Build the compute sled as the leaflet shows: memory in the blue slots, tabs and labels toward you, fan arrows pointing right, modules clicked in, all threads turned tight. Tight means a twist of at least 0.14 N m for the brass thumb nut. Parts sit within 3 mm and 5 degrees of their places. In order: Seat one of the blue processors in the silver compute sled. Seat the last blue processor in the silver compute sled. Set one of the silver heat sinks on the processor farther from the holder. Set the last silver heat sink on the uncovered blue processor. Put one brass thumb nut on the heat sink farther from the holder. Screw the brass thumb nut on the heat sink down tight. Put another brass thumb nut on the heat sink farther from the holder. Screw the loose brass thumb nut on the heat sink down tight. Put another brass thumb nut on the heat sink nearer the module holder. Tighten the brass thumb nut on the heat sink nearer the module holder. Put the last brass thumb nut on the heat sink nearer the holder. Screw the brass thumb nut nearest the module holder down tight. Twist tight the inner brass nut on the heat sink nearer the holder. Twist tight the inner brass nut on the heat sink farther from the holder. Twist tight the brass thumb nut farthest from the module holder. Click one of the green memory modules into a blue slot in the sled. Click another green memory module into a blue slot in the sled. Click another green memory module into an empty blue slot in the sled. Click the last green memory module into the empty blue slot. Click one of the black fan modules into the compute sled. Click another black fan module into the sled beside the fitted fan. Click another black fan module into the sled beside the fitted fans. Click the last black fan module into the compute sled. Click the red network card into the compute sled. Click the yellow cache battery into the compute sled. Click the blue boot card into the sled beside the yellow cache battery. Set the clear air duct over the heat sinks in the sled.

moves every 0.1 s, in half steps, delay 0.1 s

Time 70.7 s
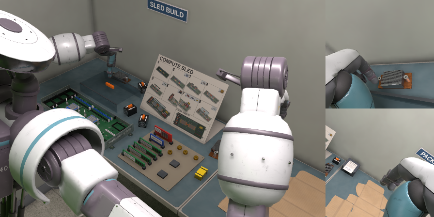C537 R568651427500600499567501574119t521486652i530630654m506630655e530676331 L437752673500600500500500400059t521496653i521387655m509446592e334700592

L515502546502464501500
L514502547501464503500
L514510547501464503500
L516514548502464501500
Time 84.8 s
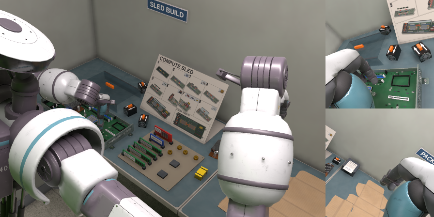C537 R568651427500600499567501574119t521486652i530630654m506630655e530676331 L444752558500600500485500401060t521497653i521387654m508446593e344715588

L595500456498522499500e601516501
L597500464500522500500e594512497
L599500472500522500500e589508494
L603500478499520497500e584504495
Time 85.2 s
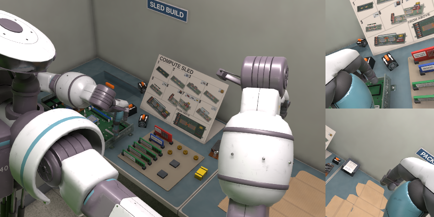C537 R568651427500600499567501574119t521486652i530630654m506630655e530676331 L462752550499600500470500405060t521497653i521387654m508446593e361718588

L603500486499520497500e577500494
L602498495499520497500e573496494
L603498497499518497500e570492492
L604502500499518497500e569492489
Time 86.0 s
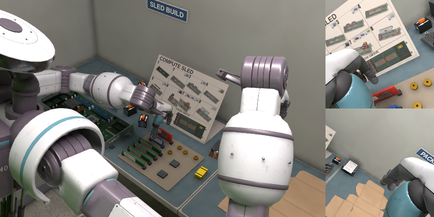C537 R568651427500600499567501574119t521486652i530630654m506630655e530676331 L508752546499600500444500417060t521497653i521387654m508446593e396715584

L605498503499518497500e563486479
L605500503499518497500e562486476
L603502502500516496500e562486476
L603504502500516496500
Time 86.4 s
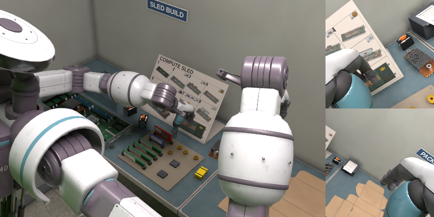C537 R568651427500600499567501574119t521486652i530630654m506630655e530676331 L530752546498600500433499426060t521497653i521387654m508446593e411711579

L605508503499518497500
L605514503499518497500
L600524503502518497500
L593536503502516497500e555496460
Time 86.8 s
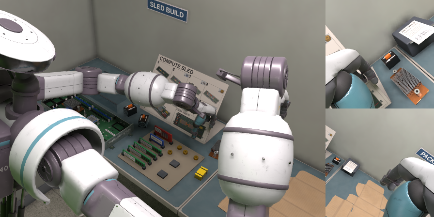C537 R568651427500600499567501574119t521486652i530630654m506630655e530676331 L556754546498600500423499436060t521497653i521387654m508446593e430709569

L572554503499512497500e540506463
L549564503499508497500e523518467
L523558504e508524479
L504544505e496520491
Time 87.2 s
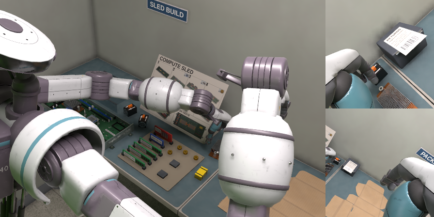C537 R568651427500600499567501574119t521486652i530630654m506630655e530676331 L570765546498600500418499443060t521497653i521387654m508446593e437710562

L498524503
hold
hold
hold
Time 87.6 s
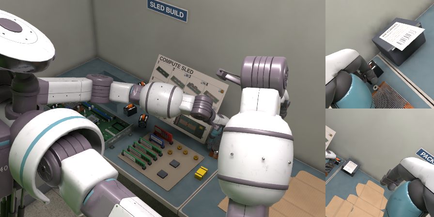C537 R568651427500600499567501574119t521486652i530630654m506630655e530676331 L570769546499600500418500443060t521497653i521387654m508446593e437712561

hold
hold
L499500502
hold
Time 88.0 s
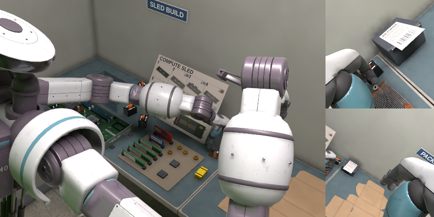C537 R568651427500600499567501574119t521486652i530630654m506630655e530676331 L570770546500600500418500443060t521497653i521387654m508446593e437712561

L499500502
hold
hold
hold
L507510500
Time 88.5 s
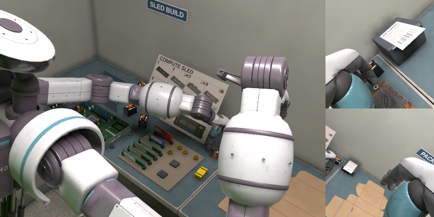C537 R568651427500600499567501574119t521486652i530630654m506630655e530676331 L570770546500600500418500443060t521497653i521387654m508446593e437712561

L513520498
L513526498
L509524501
L504518500
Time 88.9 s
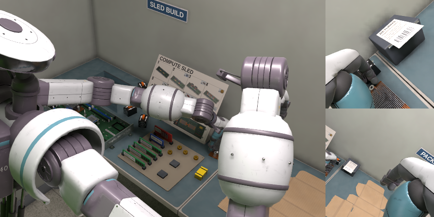C537 R568651427500600499567501574119t521486652i530630654m506630655e530676331 L573775546499600500418499443060t521497653i521387654m508446593e438714559

L500514500
L500510500
L500508500
hold
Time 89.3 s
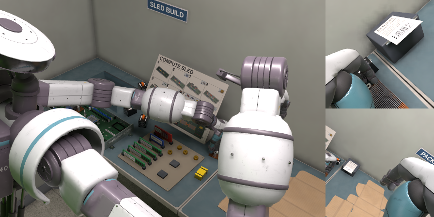C537 R568651427500600499567501574119t521486652i530630654m506630655e530676331 L573777546499600500418500443060t521497653i521387654m508446593e438715558

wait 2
L500500500
Lt500499500i500503500
Lt500495500i500506500
Li500506500
Lt500495500i500506500
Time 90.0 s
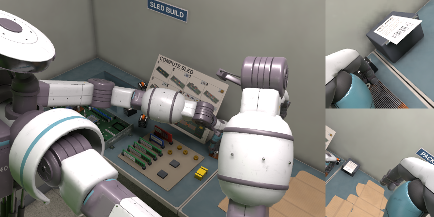C537 R568651427500600499567501574119t521486652i530630654m506630655e530676331 L573777546500600500418500443057t521495653i521390654m508446593e438715558

Lt500501500i500506500
Lt500495500m500500499
Lt501484500i502515500m500500496
Lt501473499i503524499
Lt501472498i503526498m500500496
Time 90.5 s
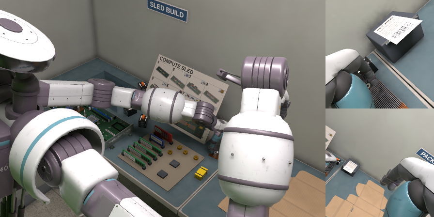C537 R568651427500600499567501574119t521486652i530630654m506630655e530676331 L573777546500600500418500443052t522493653i521395654m508445590e439715558

Lt501471497i502527497m500500496
Li502527497m500500496
Lm501500496
Lt503472498m501500496
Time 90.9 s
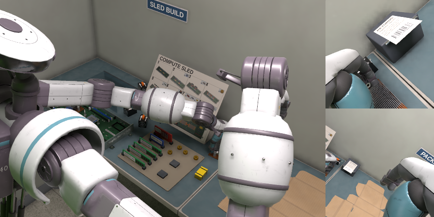C537 R568651427500600499567501574119t521486652i530630654m506630655e530676331 L573777546500600500418500443050t520491653i521395655m508445585e438715558

hold
L500494500m500500496
L500486500
L500472500
